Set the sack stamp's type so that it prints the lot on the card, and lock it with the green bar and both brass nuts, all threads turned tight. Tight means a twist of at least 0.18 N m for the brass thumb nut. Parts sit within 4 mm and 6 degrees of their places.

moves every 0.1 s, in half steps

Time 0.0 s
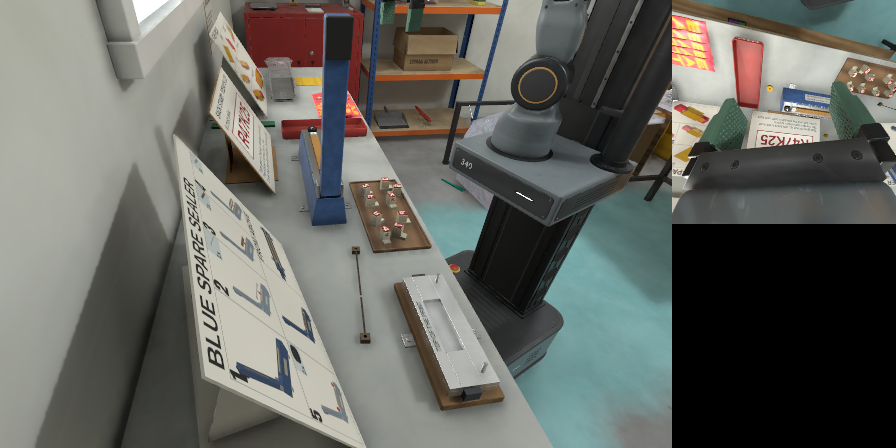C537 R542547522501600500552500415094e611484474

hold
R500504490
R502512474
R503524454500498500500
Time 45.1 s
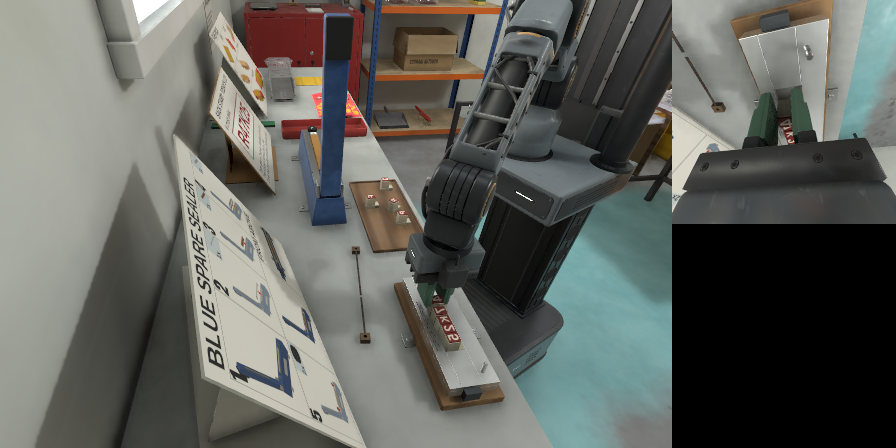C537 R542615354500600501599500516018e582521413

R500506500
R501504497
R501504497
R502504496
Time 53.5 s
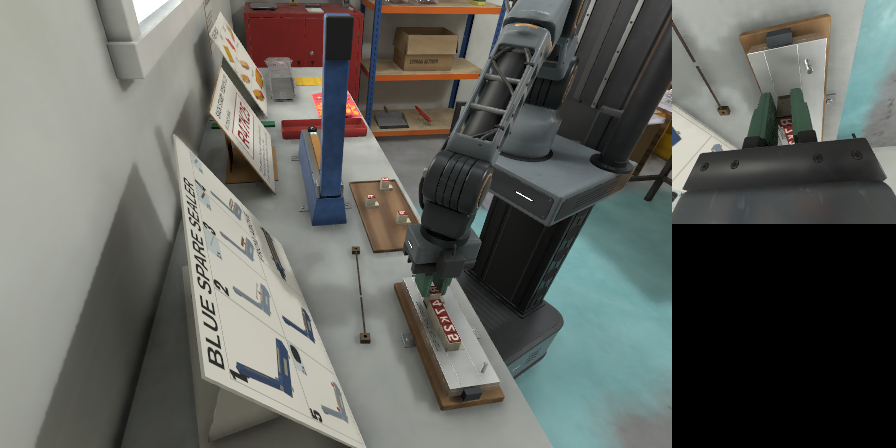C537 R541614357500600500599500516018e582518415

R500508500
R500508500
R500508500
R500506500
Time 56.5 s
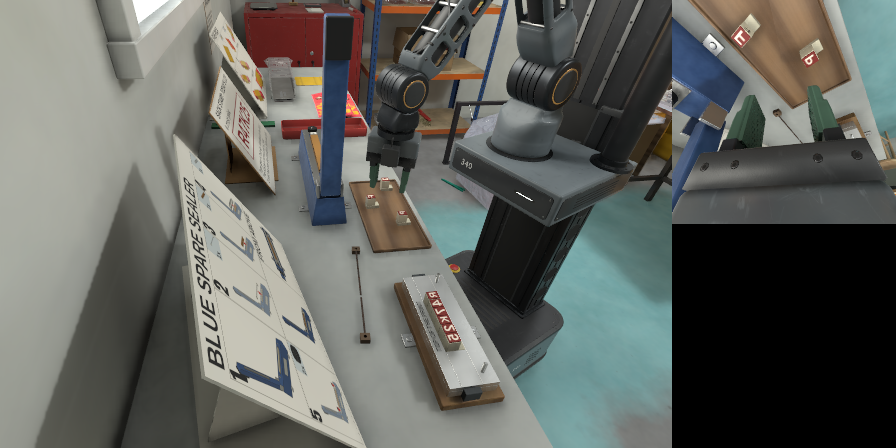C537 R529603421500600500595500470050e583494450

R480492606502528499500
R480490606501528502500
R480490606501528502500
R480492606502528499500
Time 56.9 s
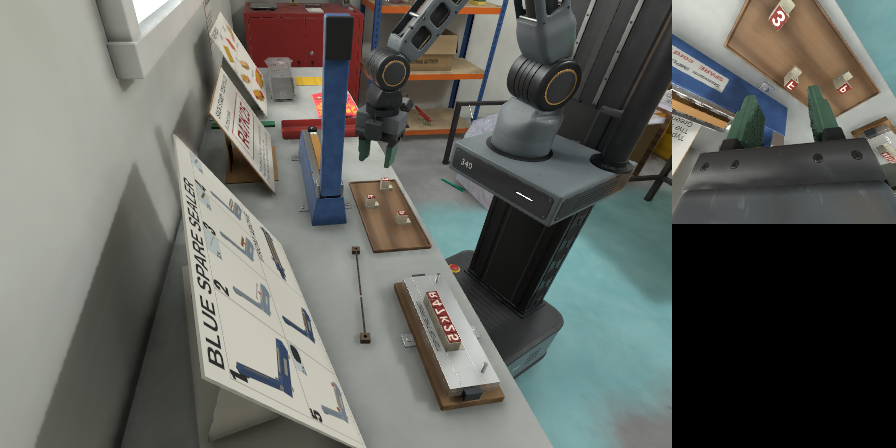C537 R525601444500600499587500450050e584492460

R478492607502526499500
R477490605502526499500
R479490604501524502500
R478492607501522502500
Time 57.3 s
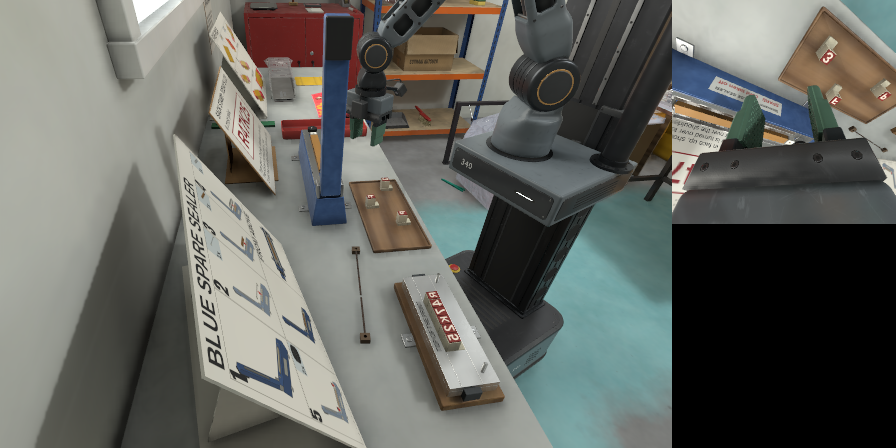C537 R521599467500600499575499434050e583492468

R479492604502520499500
R479492601502518499500
R482494592503514501500
R485494571503510501500
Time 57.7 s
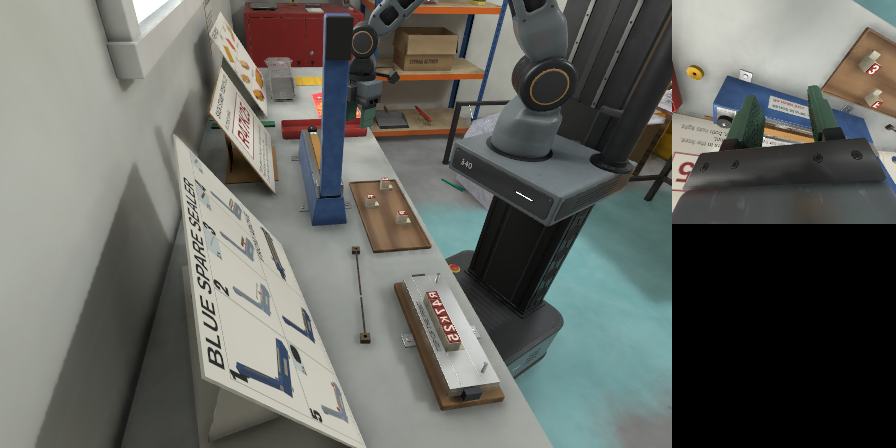C537 R517597488500600500566500425050e581493476

R489496548500506500500
R492498524
hold
R498500501
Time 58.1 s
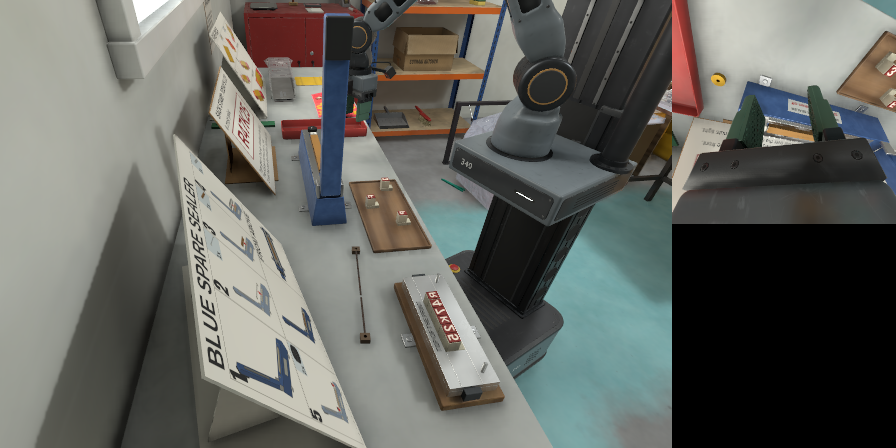C537 R515597495500600499564499423050e580494479

hold
B500500499
B500500492
B500500478
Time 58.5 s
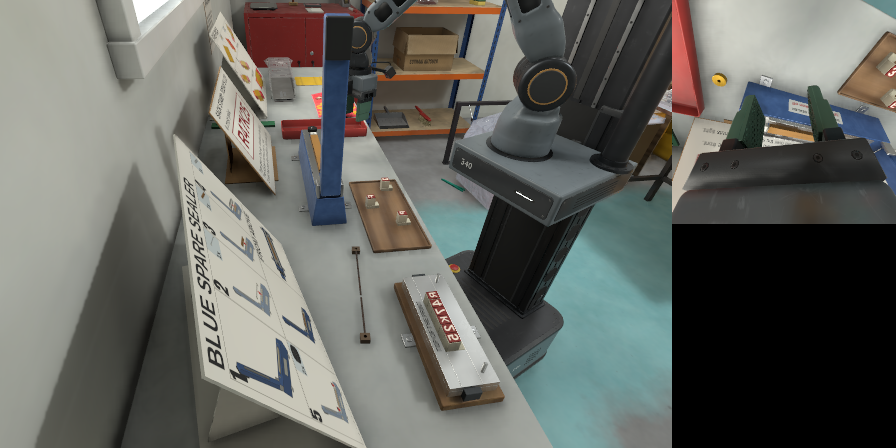C537 R515597496500600500563500423050e579494479

B500500461
R501500502 B500500447
B500500438
R501500502 B500500432
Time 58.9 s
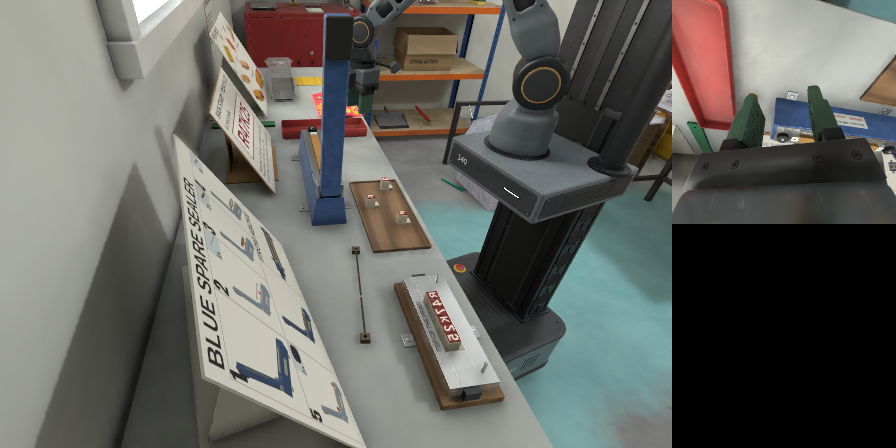C537 R519597513500600500551500414050e580494487

B500500429
B500500429
B500500435
B500500444
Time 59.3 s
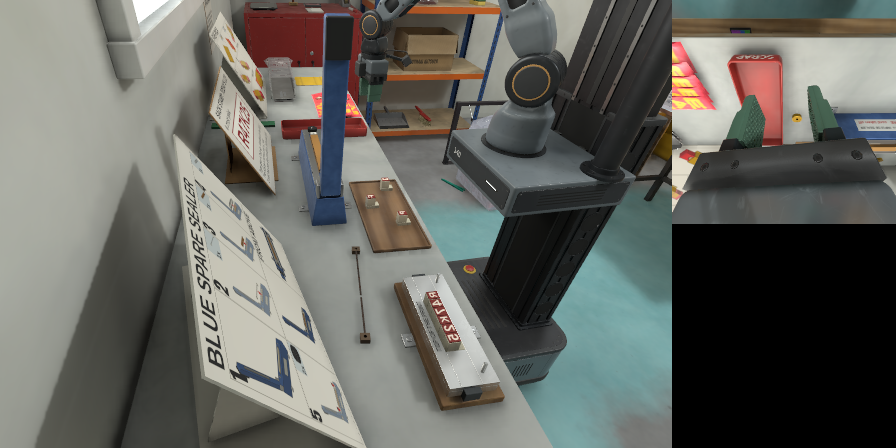C537 R529597535500600499532500405050e584494497

B500500456
B500500469
R499500498 B500500485
B506500497
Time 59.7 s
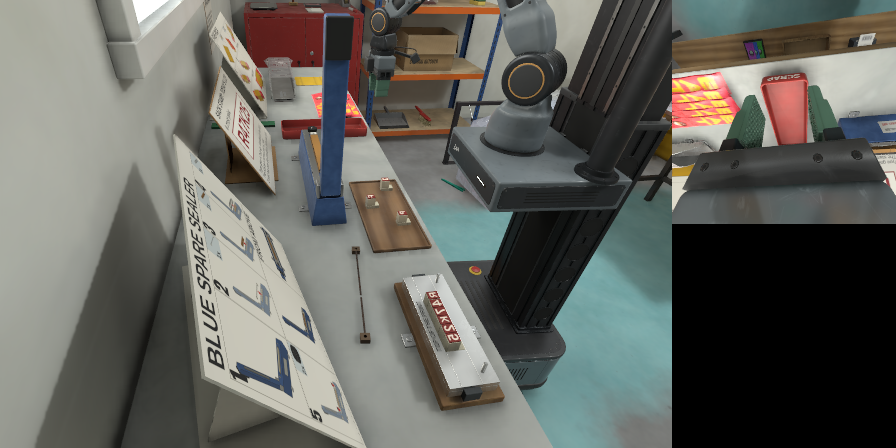C537 R536597545500600499523499403050e586494502

B520500501
R494500499502500499500 B535500501
B544500501
B543500501
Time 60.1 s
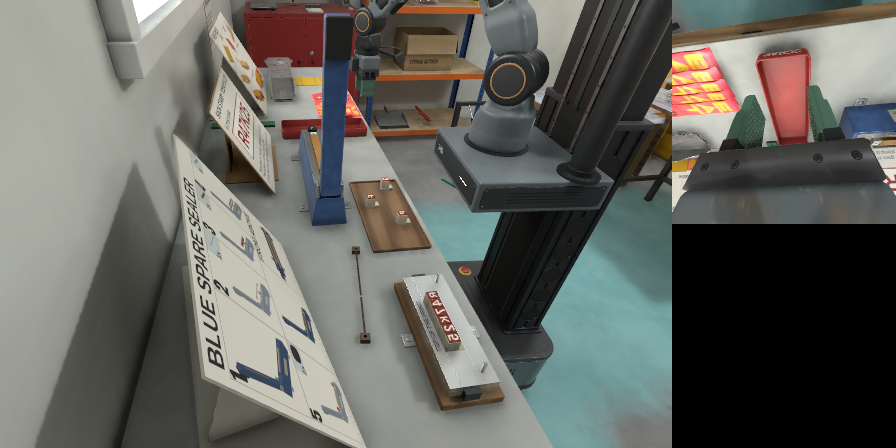C537 R522597544500600500523500403050e573494500

B535500500
R503500501 B520500500
hold
hold
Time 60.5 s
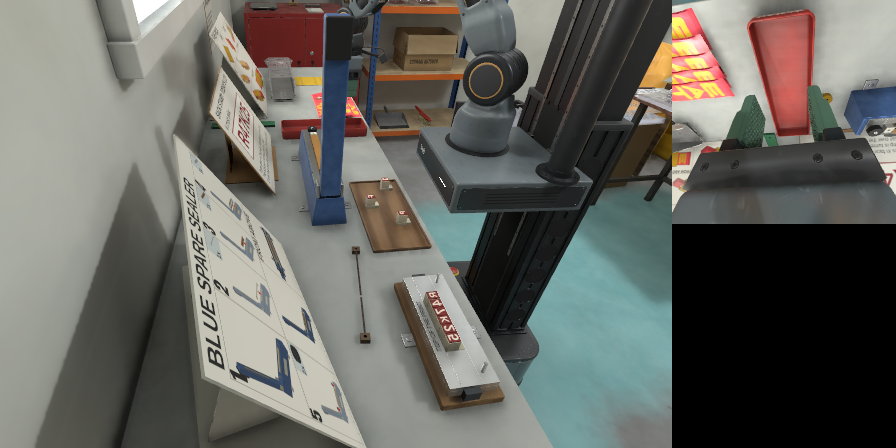C537 R512597543500600500523500403050e563494499

hold
hold
hold
R497500499
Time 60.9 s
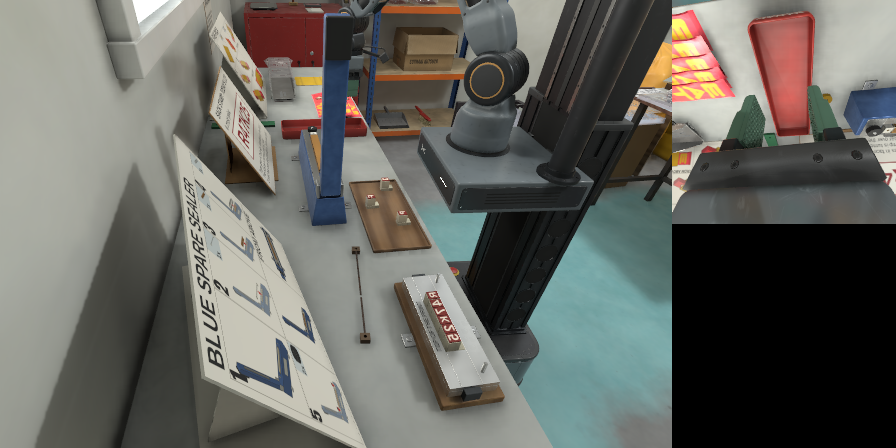C537 R512597543500600500523500403050e563494499

R482500502
R463500506
R438500508499500503500
R419500509
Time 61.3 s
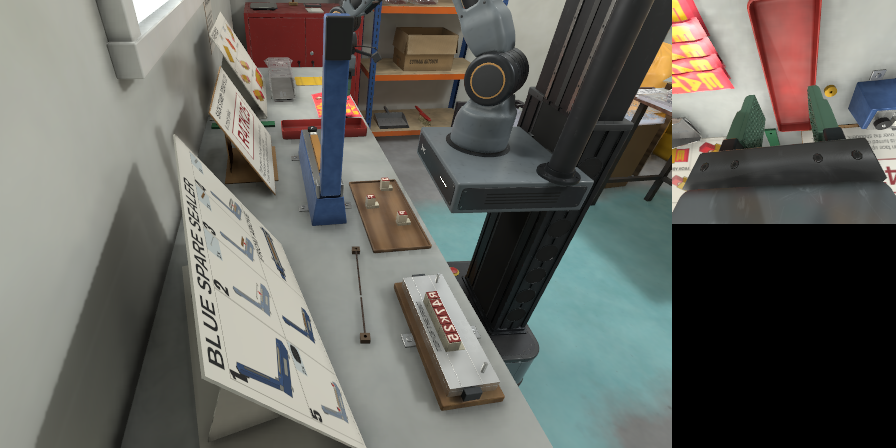C537 R505597544499600500523500403050e559497501

R404500512499502506500
R396500515498502508500
R394500514500502510500
R391500514500502510500
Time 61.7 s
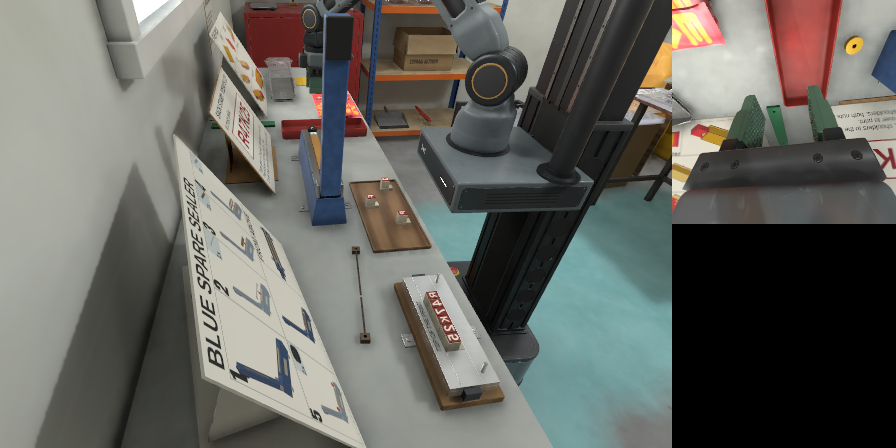C537 R483597546495600499521500402050e547507505

R394500514498502511500
R394502514498504511500
R394504514498504511500
R395514513498502511500
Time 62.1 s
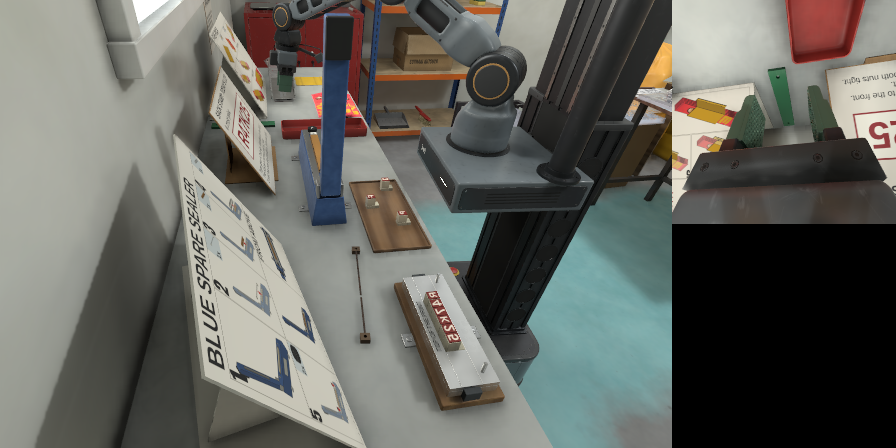C537 R460597549488599498519500402050e535523508

R417542510498502511500
R442572508500502510500
R470586506500502507500
R489584502500502507500
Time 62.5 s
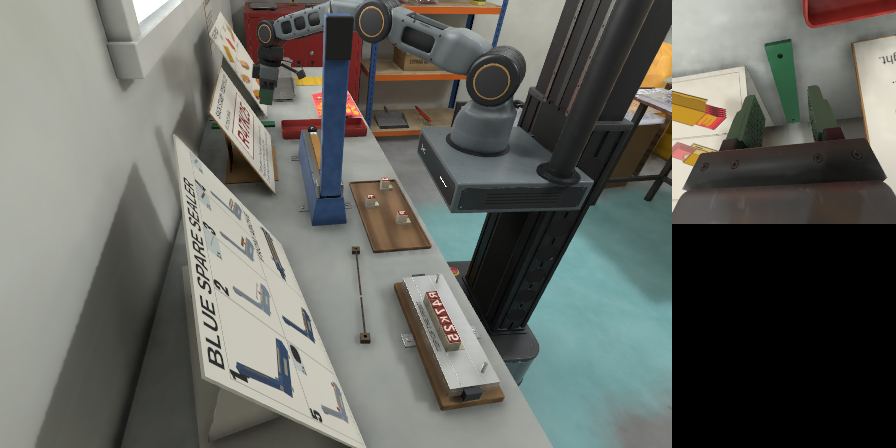C537 R446610551482598497518500402050e527543511

R498564501
R501544502499500503500
R501522502
hold
